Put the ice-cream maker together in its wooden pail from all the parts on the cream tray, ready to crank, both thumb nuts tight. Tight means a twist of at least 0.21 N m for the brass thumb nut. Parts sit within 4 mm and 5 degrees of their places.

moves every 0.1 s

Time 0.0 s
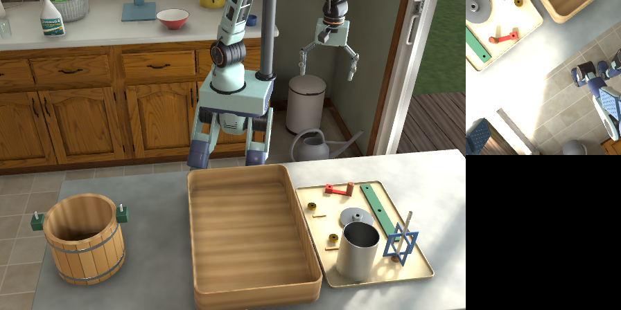C538 R573686590500600499403500524138e511617652

hold
B502499505
B507498517
B514496534
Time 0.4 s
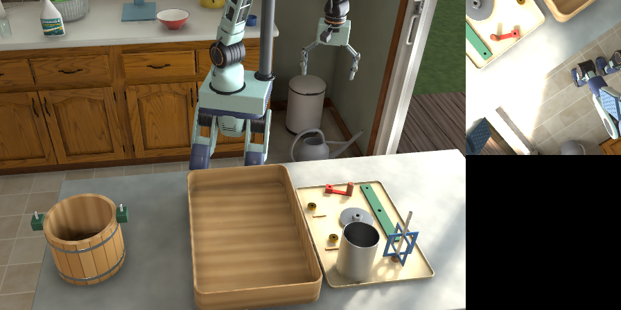C538 R575686591500600499402500521138e511617652

B521495549
B526493559
B528493565
B528493566
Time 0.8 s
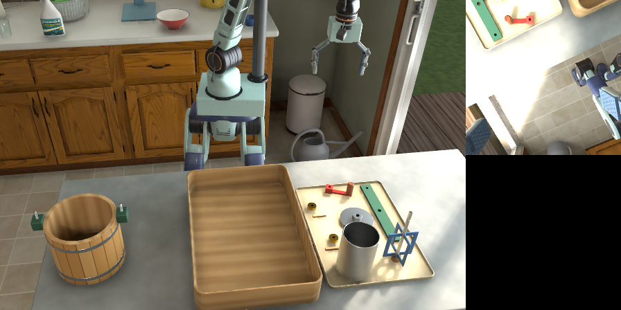C538 R583686595500600499400500505138e511617645

B526494562
B522494554
B517495542
B511497526
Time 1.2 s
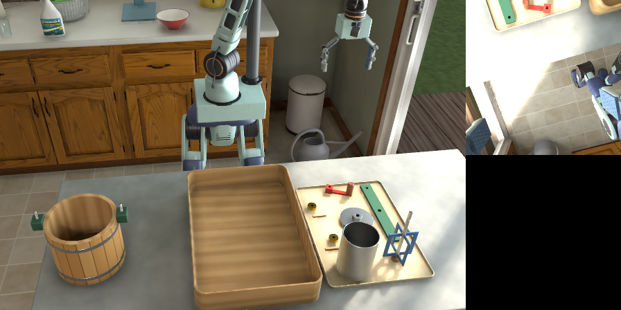C538 R592686603500600499401500487138e512617639

B504499509
hold
hold
hold
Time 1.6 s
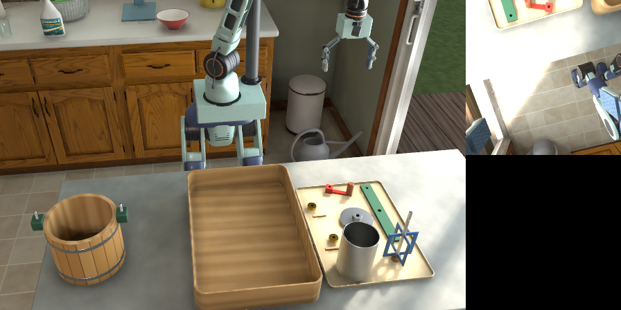C538 R592686603500600499401500487138e512617638

hold
R500499500
R500495500e500495500
R500488500e500488500
R500481500e500482500
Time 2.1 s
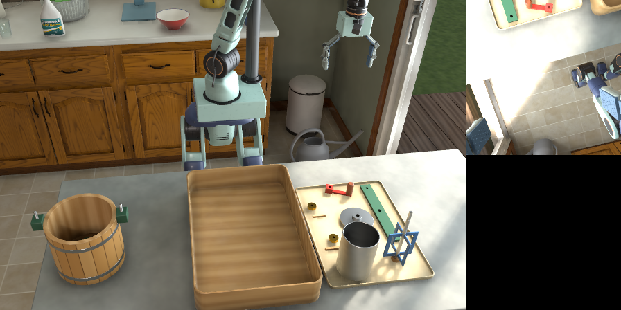C538 R592683603500600499401500487138e512615638

R500475500e500479500
R500475500e500479500
R500479500e500480500
R500482500e500480500
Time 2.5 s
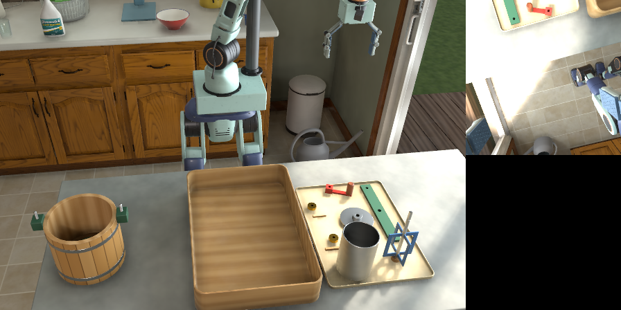C538 R592672603500600499401500487138e512606638

R500480500e500480500
R500480500e500480500
R500480500e500480500
R500483500e500480500
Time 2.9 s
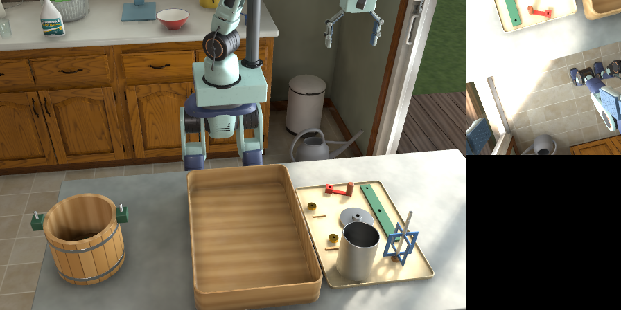C538 R592663603500600499401500487138e512597638

R500489500e500482500
hold
hold
hold
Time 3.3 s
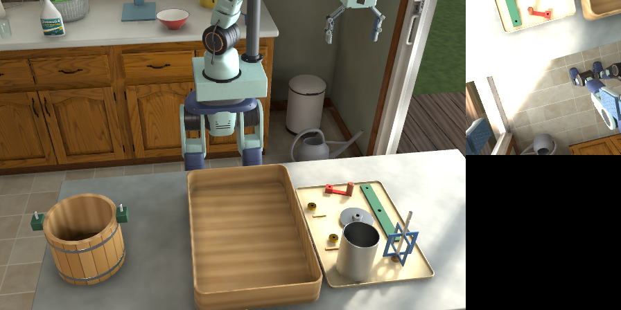C538 R592661603500600500401500487138e512592638

hold
hold
R500503493499500500488
R499508484498500500500
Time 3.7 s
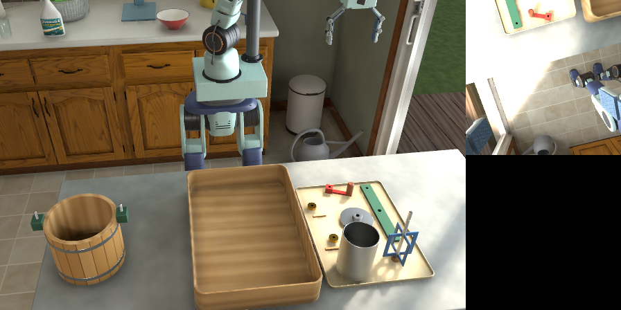C538 R592662601500600498401500487133e512593638

R499515471497500499500
R499520460496500499500
R498524454494500499500
R498524453494500499500
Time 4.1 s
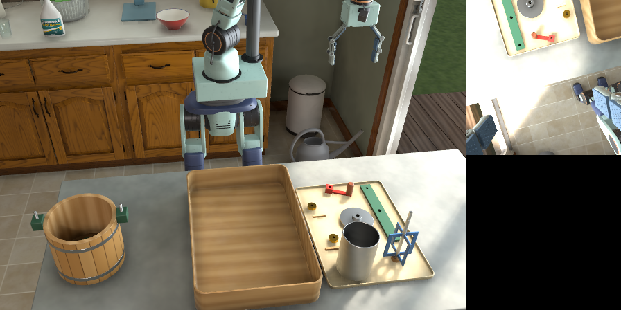C538 R591671583501600492401500486126e514594634

R498524454494500499500
R498524452494500499500
R498524452494500499500
R498524452493500499500
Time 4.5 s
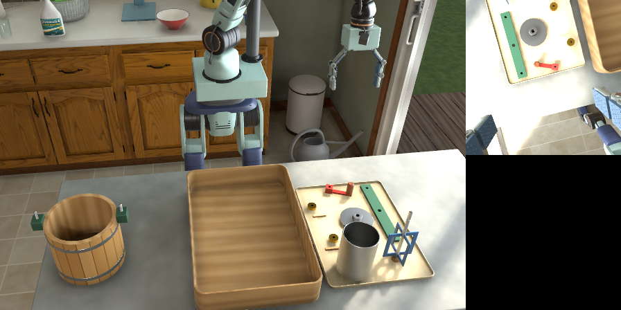C538 R590682562502599484401500486126e519597627

R498524453493500499500
R498524453494500499500
R499524453494500498500
R499524452493500498500
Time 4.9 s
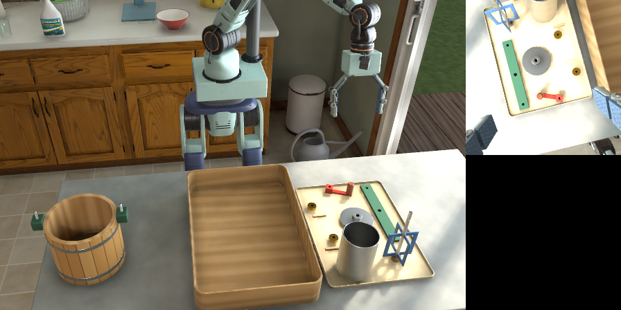C538 R589691544503597476401500486126e524603618

R498524453493500499500
R498524453494500499500
R499524453494500498500
R498524452493500498500
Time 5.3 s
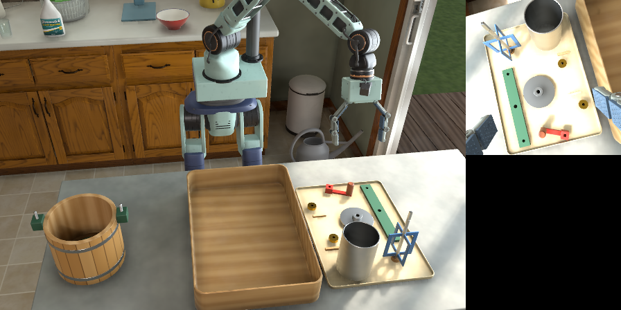C538 R588703520505594467401500486126e529611608

R498524452493500499500
R499524453493500499500
R499524453494500499500
R499524453494500498500
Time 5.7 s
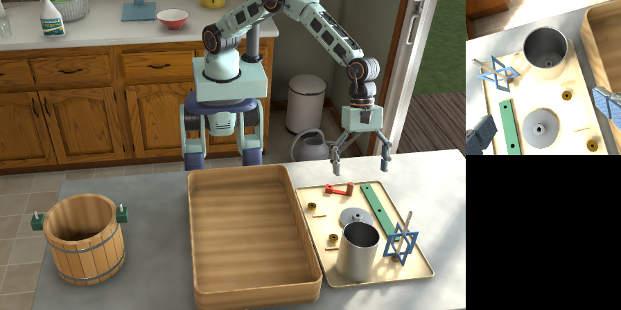C538 R587714499505591459401499486126e533622597

R499524453493500498500
R499524454493500499500
R499523453494500499500
R499523455494500499500
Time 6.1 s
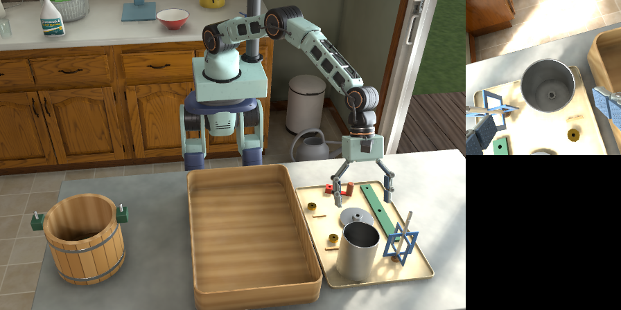C538 R586723481506588452401499486126e535639586

R499520462494500498500
R500516472495500499500
R500513483496500499500
R501512493
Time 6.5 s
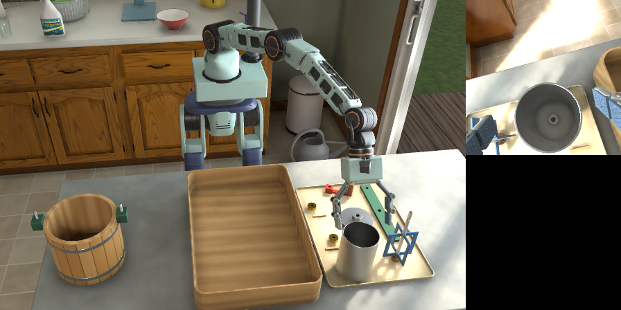C538 R585732468507584447401500487126e535653579

R501506498
hold
hold
hold
R500507501
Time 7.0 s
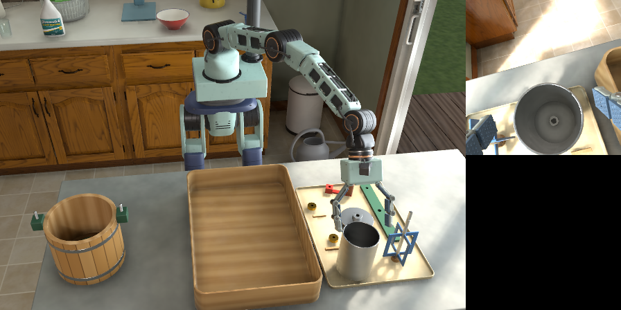C538 R585733468507584446401500487126e536654579

R500515502
R500521502
R500521501
R499516500
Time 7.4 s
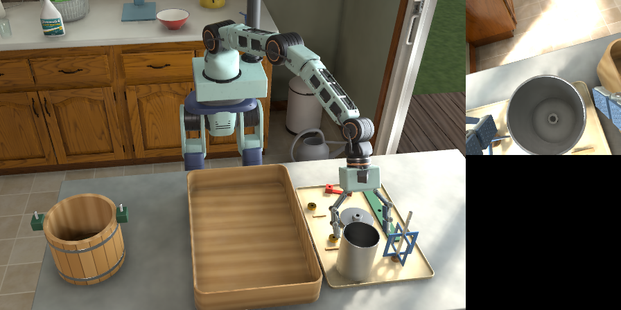C538 R585740469507584446401500487126e537657579

R499510500
hold
hold
hold
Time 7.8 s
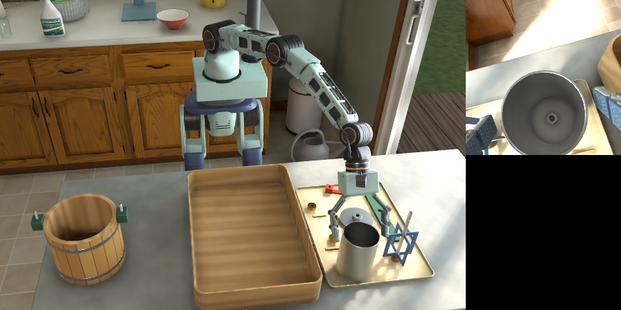C538 R585743469507584446401500487126e537658578

R500500500
R500500499500500500460
R500500500500500500460
R500500500500500500460
R500500500500500500460
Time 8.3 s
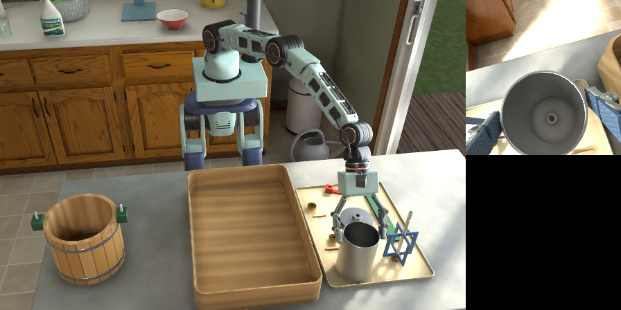C538 R585743469507584446401500487104e537658578

R500500500500500500460
R500501500500500500490
R500499500500500500490
R500492500500500500490
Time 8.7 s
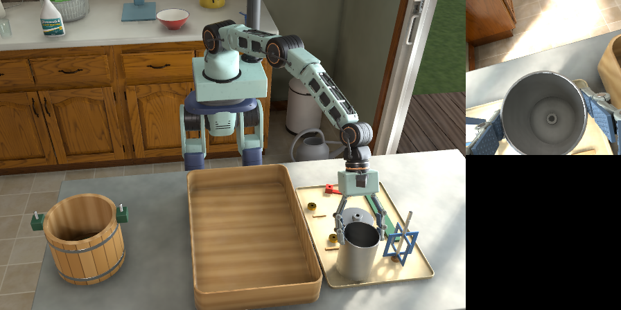C538 R585743469507584446401500487098e537658578

R500482500
R500464500
R500451500
R500444500
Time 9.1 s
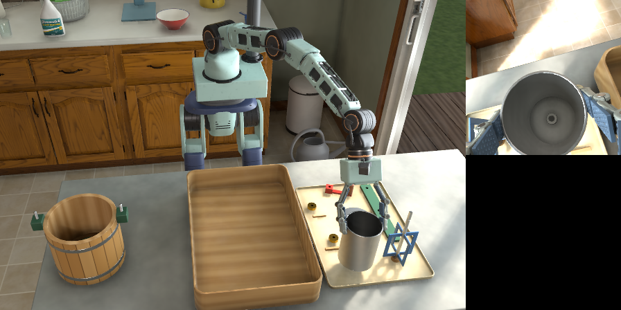C538 R585730469507584446401500487098e535651580

R501445500
R501446500
R501445500
R500446500
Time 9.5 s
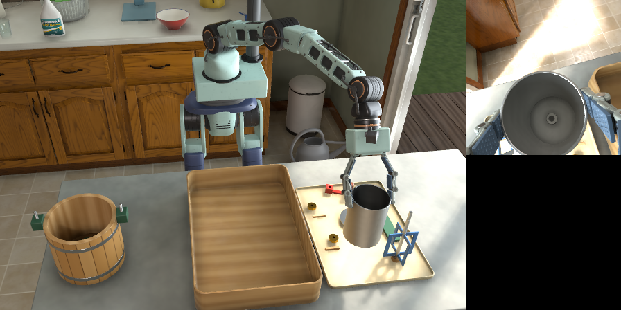C538 R585706469507584446401500487098e534645581

R499448499
R492455499
R483464499
R472477500
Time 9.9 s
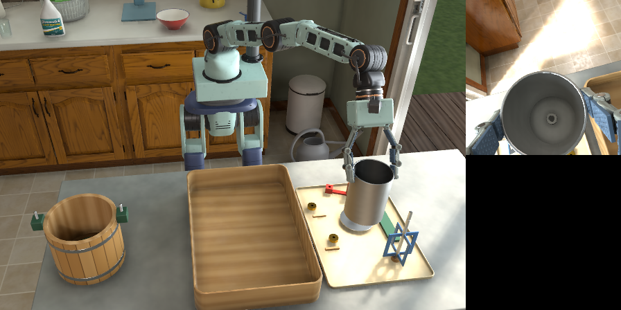C538 R581686469507584446401500487098e531644580

R465489502
R457496502
R450498502
R446498502
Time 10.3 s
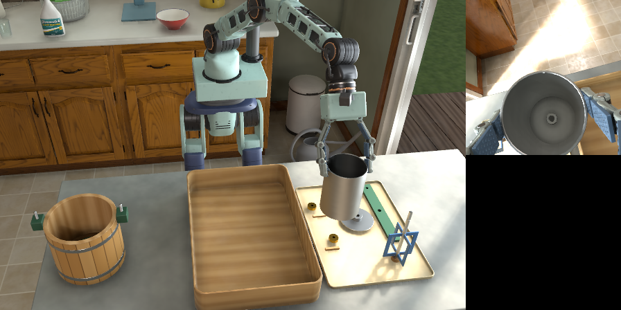C538 R563684469507584445401500486098e520624587

R445498503
R446498503
R446499502
R445498502
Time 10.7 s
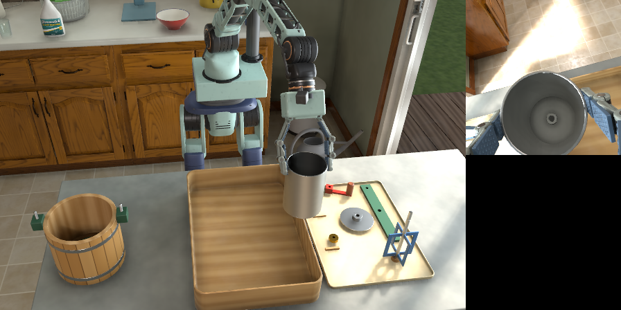C538 R539683471507584446401500486098e507613592

R445498502
R446498502
R447498502
R446498502
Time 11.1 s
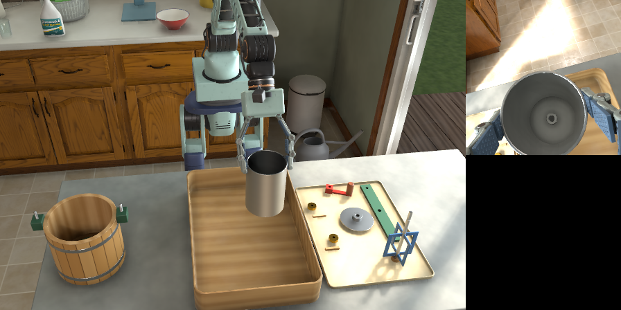C538 R515683472507584446401500486098e495608595

R446498502
R446499501
R447498501
R445498502
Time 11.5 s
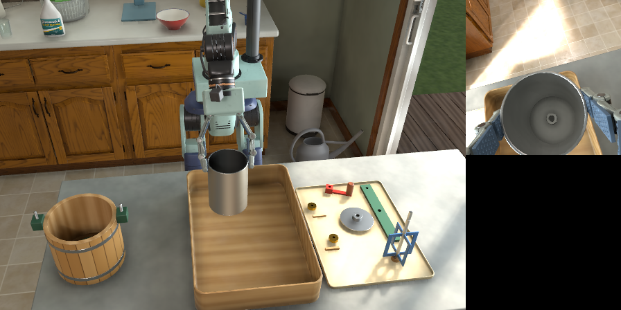C538 R494683472507584446401500487098e484607596

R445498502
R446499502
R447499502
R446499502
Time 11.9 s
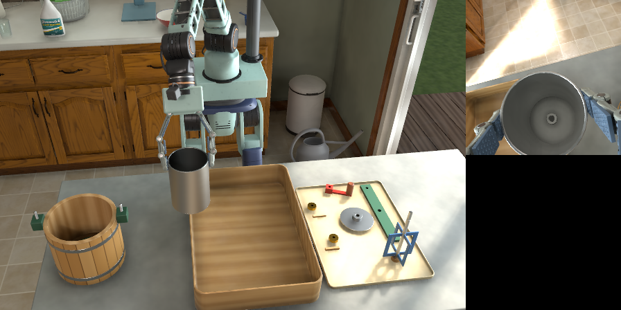C538 R467682474507584446401500486098e473608597

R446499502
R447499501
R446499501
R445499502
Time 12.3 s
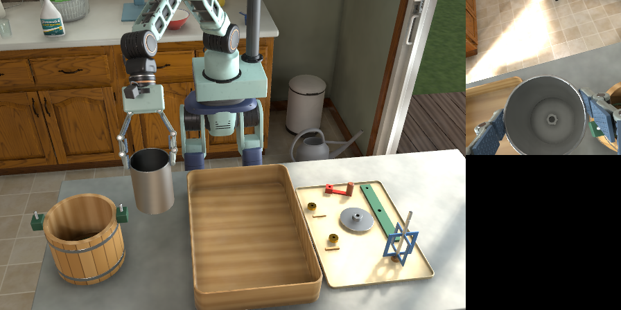C538 R446682474507584446401500487098e462612596

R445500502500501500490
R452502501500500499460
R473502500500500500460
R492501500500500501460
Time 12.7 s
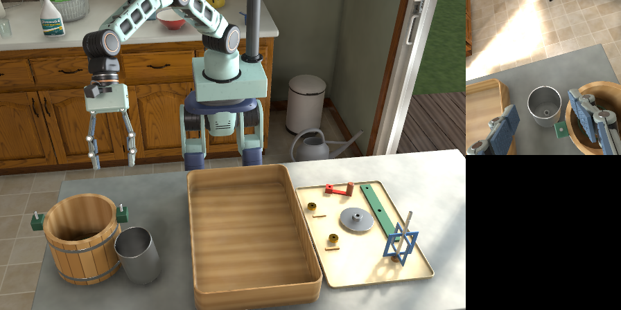C538 R423682475508584446401501487064e453618593

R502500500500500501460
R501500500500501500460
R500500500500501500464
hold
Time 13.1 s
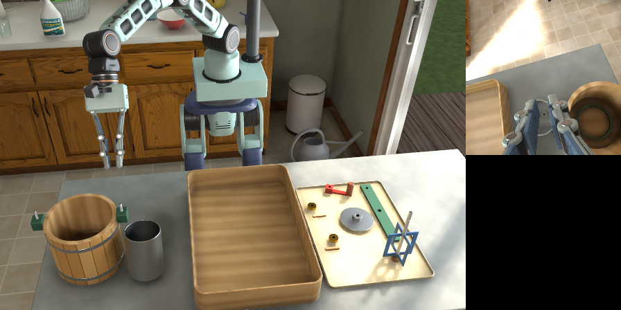C538 R423682475507584446401500487008e453618594

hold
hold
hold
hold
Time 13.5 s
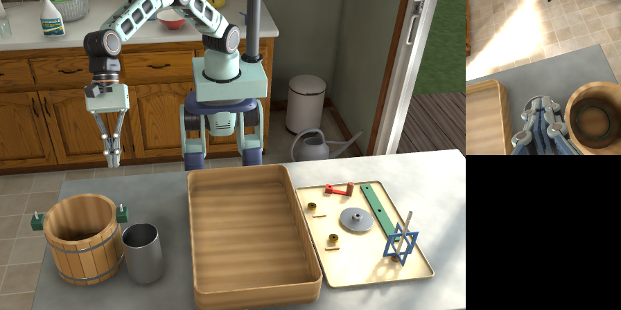C538 R424682475507584446401500487000e453618594

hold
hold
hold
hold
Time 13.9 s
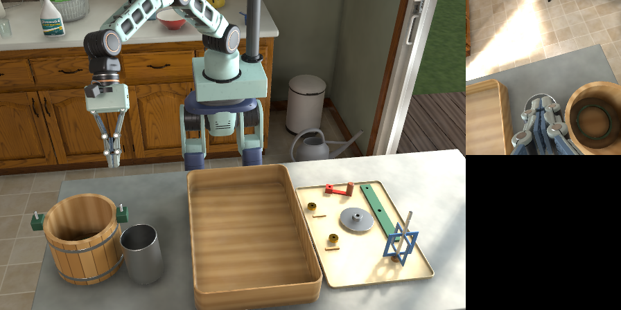C538 R424682475507584446401500487000e453618594

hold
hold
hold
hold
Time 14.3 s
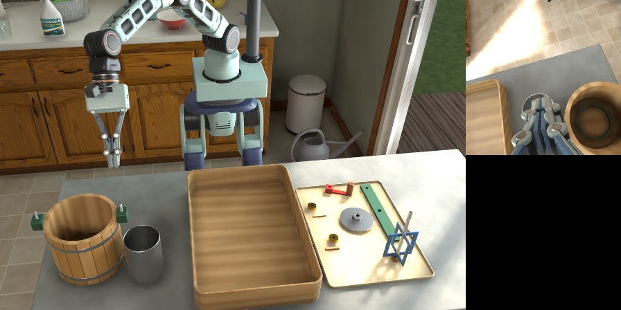C538 R424682475507584446401500487000e453618594

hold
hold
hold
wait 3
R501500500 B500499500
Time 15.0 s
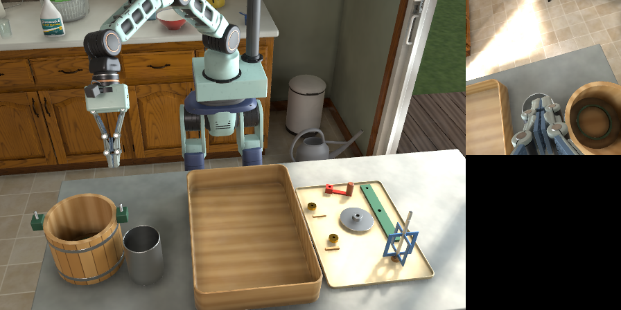C538 R424682475507584446401500487000e453618594

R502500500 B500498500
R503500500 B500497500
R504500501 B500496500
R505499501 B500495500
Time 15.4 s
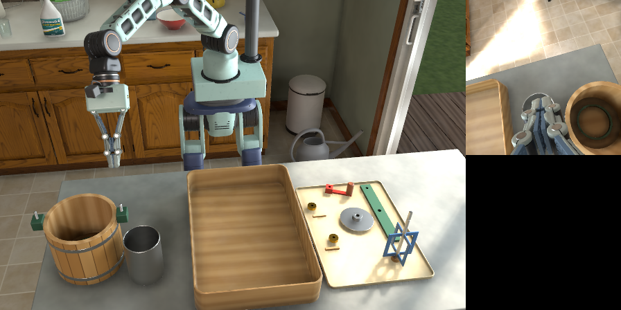C538 R424682475507584446401500487000e453617594

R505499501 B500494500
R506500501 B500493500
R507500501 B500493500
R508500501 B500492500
